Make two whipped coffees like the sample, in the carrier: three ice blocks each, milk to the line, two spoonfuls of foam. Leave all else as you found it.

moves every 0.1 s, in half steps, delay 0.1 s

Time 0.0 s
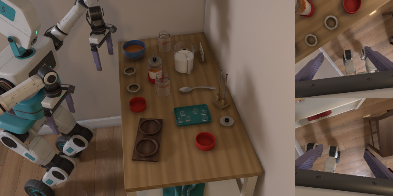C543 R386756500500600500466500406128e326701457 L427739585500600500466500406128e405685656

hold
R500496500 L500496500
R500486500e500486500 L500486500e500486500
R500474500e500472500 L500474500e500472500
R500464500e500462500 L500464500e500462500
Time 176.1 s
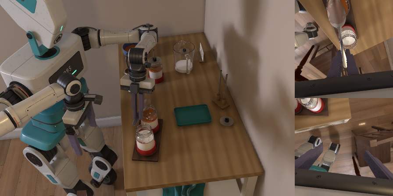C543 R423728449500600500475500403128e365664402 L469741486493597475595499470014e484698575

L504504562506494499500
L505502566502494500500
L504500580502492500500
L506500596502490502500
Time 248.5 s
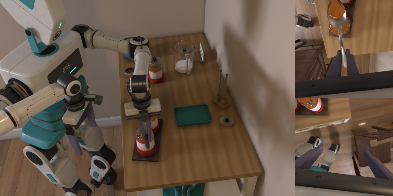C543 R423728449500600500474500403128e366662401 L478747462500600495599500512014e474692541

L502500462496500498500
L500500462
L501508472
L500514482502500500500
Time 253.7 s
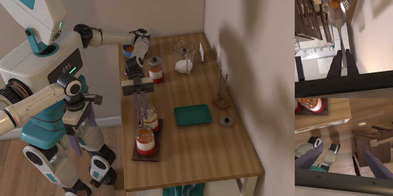C543 R423728449500600500474500403128e365662401 L476728471512528405599500513014e472723609

hold
hold
hold
hold
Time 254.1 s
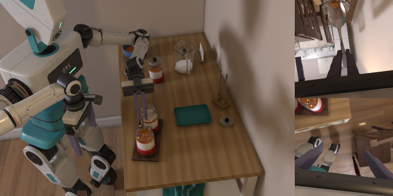C543 R423728449500600500474500403128e365662401 L476728471512528405599500513014e472723609

hold
hold
hold
hold
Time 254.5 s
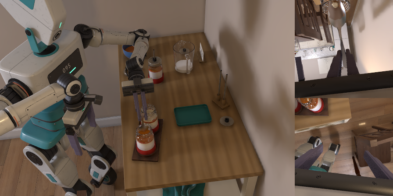C543 R423728449500600500474500403128e365662401 L476728471512528405599500513014e472723609

hold
hold
hold
hold
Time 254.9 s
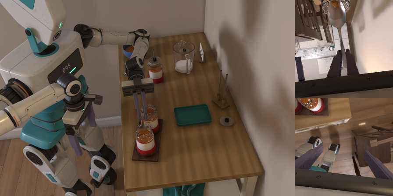C543 R423728449500600500474500403128e365662401 L476728471512528405599500513014e472723609

hold
hold
hold
hold
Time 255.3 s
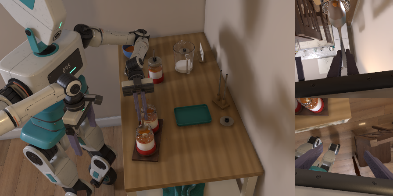C543 R423728449500600500474500403128e365662401 L476728471512528405599500513014e472723609

hold
hold
hold
hold
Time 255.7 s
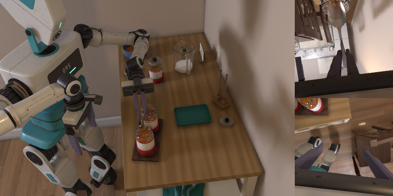C543 R423728449500600500474500403128e365662401 L476728471512528405599500513014e472723609

hold
hold
hold
hold
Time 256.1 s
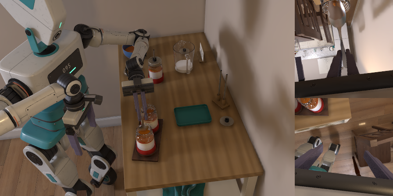C543 R423728449500600500474500403128e365662401 L476728471512528405599500513014e472723609

hold
hold
hold
hold
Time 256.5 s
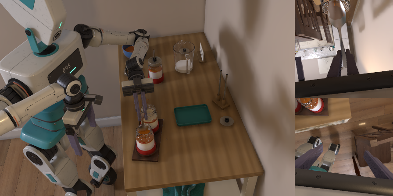C543 R423728449500600500474500403128e365662401 L476728471512528405599500513014e472723609

hold
hold
hold
hold
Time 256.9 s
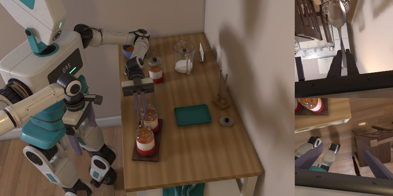C543 R423728449500600500474500403128e365662401 L476728471512528405599500513014e472723609

hold
hold
hold
hold
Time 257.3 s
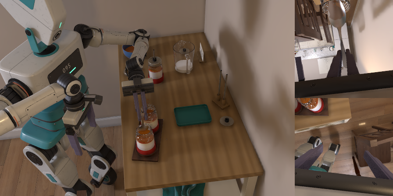C543 R423728449500600500474500403128e365662401 L476728471512528405599500513014e472723609

hold
hold
hold
hold
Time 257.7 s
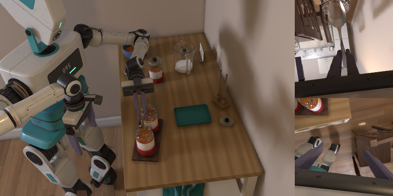C543 R423728449500600500474500403128e365662401 L476728471512528405599500513014e472723609

hold
hold
hold
hold
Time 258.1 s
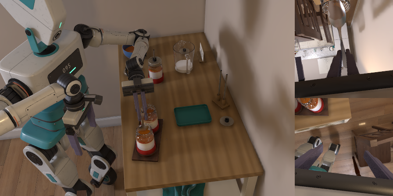C543 R423728449500600500474500403128e365662401 L476728471512528405599500513014e472723609

hold
hold
hold
hold
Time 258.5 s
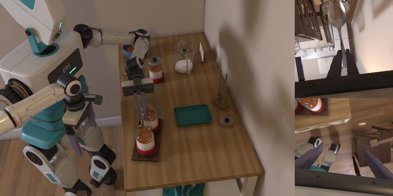C543 R423728449500600500474500403128e365662401 L476728471512528405599500513014e472723609

hold
hold
hold
hold
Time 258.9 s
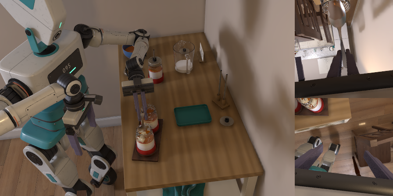C543 R423728449500600500474500403128e365662401 L476728471512528405599500513014e472723609

hold
hold
hold
hold
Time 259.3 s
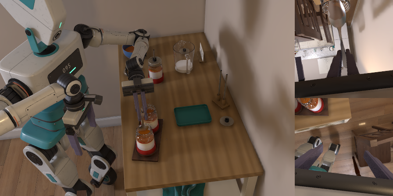C543 R423728449500600500474500403128e365662401 L476728471512528405599500513014e472723609

hold
hold
hold
hold
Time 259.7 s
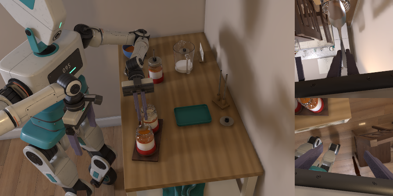C543 R423728449500600500474500403128e365662401 L476728471512528405599500513014e472723609

hold
hold
hold
hold
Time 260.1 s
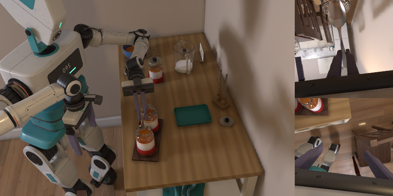C543 R423728449500600500474500403128e365662401 L476728471512528405599500513014e472723609

hold
hold
hold
hold
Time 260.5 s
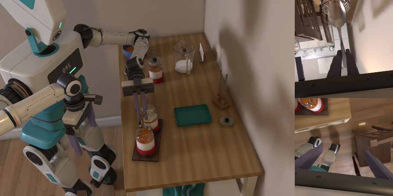C543 R423728449500600500474500403128e365662401 L476728471512528405599500513014e472723609

hold
hold
hold
hold
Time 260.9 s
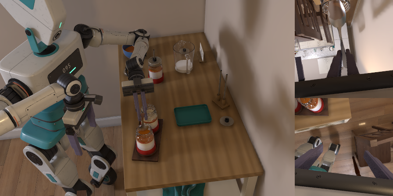C543 R423728449500600500474500403128e365662401 L476728471512528405599500513014e472723609

hold
hold
hold
hold
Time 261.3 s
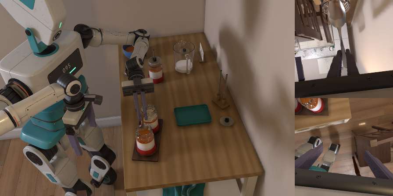C543 R423728449500600500474500403128e365662401 L476728471512528405599500513014e472723609

hold
hold
hold
hold
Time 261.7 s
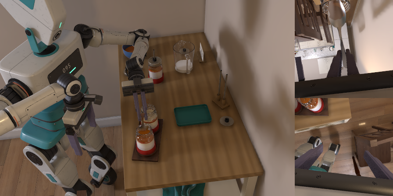C543 R423728449500600500474500403128e365662401 L476728471512528405599500513014e472723609

hold
hold
hold
hold
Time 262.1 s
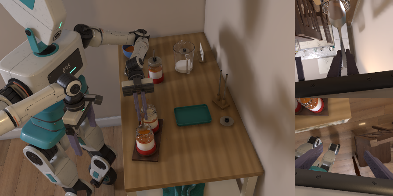C543 R423728449500600500474500403128e365662401 L476728471512528405599500513014e472723609

hold
hold
hold
hold
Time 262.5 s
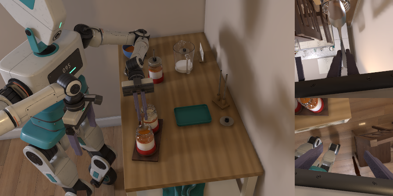C543 R423728449500600500474500403128e365662401 L476728471512528405599500513014e472723609

hold
hold
hold
hold
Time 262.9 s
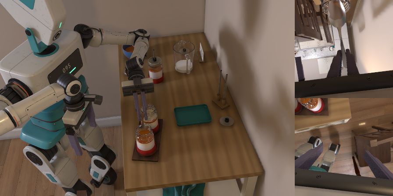C543 R423728449500600500474500403128e365662401 L476728471512528405599500513014e472723609

hold
hold
hold
L501502492508500501500
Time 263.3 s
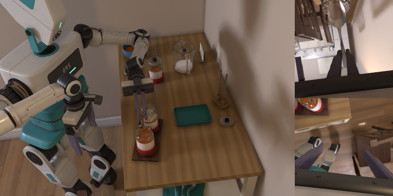C543 R423728449500600500474500403128e365662401 L476728471512528405599500513014e472723609

L502508482518500502500e527472465
L505514469532500503500e540458436
L506518461543500506500e543448409
L504520457549500507500
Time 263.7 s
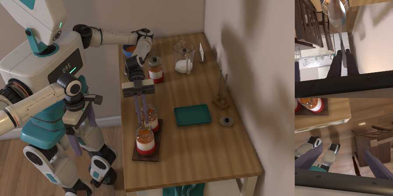C543 R423728449500600500474500403128e365662401 L477730466511545411599500512014e477718601

L504518459551500505500
L504518461551500505500
L504520465551500505500
L505524473551500505500
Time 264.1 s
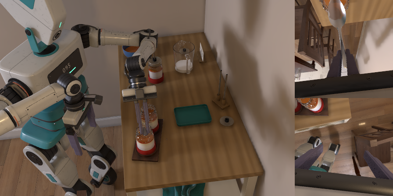C543 R423728449500600500474500403128e366662401 L477735457508576435599500512014e483705576

L504526481549500505500
L503526488547498503500
L502522496543498504500
L502514522530498503500
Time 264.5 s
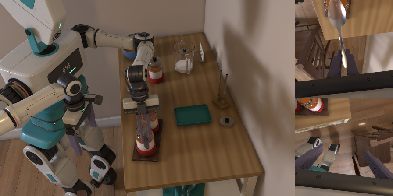C543 R423728449500600500474500403128e366662401 L478740453504595468599500512014e479694551

L503508546516498500500
L504504560506500501500
L502502562504500502500
L500500574
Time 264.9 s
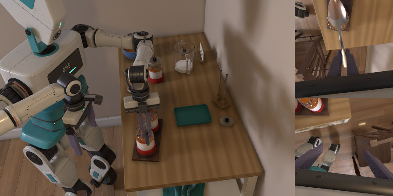C543 R423728449500600500474500403128e365662401 L478742463503598479599499512014e479692550

L499500591
L500500602
L499500607500498502500
L499500609
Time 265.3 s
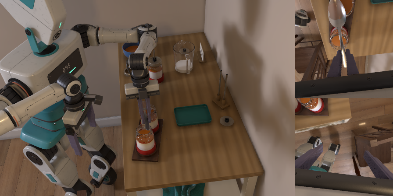C543 R423728449500600500474500403128e365662401 L478742484504598479599499513014e483693568

L499500609
L499500607
L501500606
L499502609
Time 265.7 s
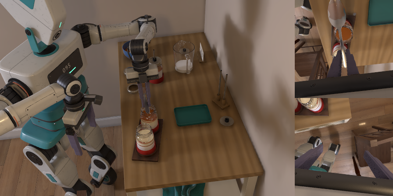C543 R423728449500600500474500403128e365662401 L478742508504598479599499513014e483695591

L499500609502498502500
L501500606
L501500606
L501500606
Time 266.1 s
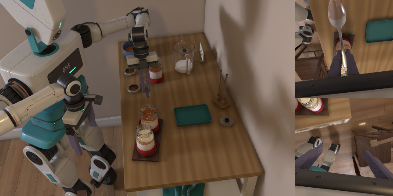C543 R423728449500600500474500403128e365662401 L478742531503598479599500514014e475696615

L499500607
L499500607500498500500
L499500609
L499500609
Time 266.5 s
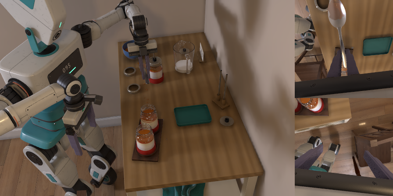C543 R423728449500600500474500403128e365662401 L478742555504598478599499515014e457695637

L497500607
L495502607e396494549
L493502605e397498537
L491502605500498500500
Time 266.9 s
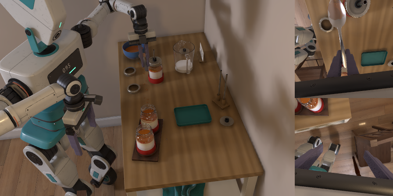C543 R423728449500600500474500403128e365662401 L477742579504597478599500515014e433692651

L487504608
L481506605
L476508603500500500500e414506503
L474512601498498500500
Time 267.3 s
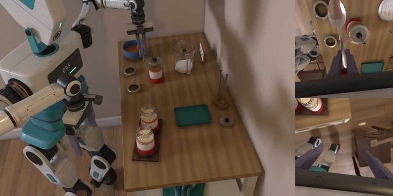C543 R423728449500600500474500403128e365662401 L473743602504597477599500516014e409691656

L472520599496498500500
L472528595496500498500
L473536593498500498500
L473544589498500498500
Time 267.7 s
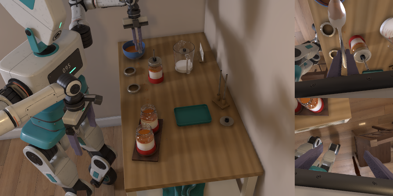C543 R423728449500600500474500403128e365662401 L467749624505596473599499517014e392693654

L474546583496500500500e467518493
L482538564496500500500
L488526541
L494514519
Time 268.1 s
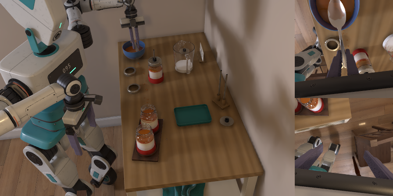C543 R423728449500600500474500403128e365663401 L462758640505595469599500517014e384696652

hold
hold
hold
hold
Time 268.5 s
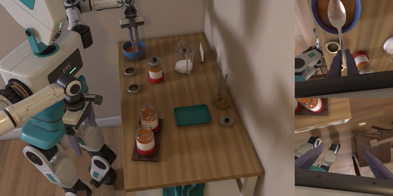C543 R423728449500600500474500403128e365662401 L462759641505595470599500517014e384696652

hold
hold
hold
hold
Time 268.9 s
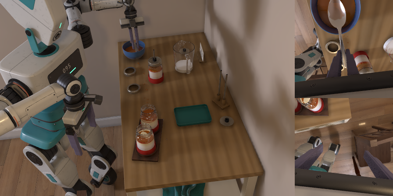C543 R423728449500600500474500403128e365662401 L462759641505595470599500517014e384696652

hold
hold
hold
hold
